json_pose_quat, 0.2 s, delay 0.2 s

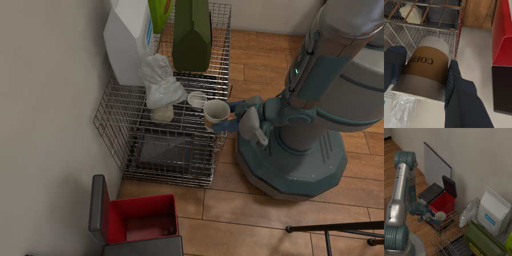R 409 228 567, 66 -15 -74, 22 97 0, 61. Camera 467 626 1190, 2 -53 -85, -99 -11 4
{"arm": {"position": [0.409, 0.228, 0.567], "rotation": [0.358, 0.104, 0.927, -0.041], "gripper": 0.061}}

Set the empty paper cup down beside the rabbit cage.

{"arm": {"position": [0.410, 0.236, 0.567], "gripper": 0.090}}
